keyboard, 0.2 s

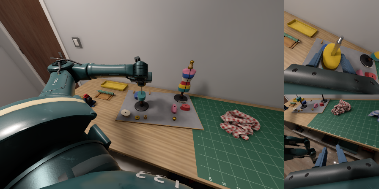R 621 321 -202, -24 64 73, 95 0 31, 29. L -4 292 528, 1 64 77, 100 0 -2, 56. Base. Head 42 37. Camera 525, 0 60 80, 100 0 0

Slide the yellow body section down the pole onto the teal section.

L> f38 x5
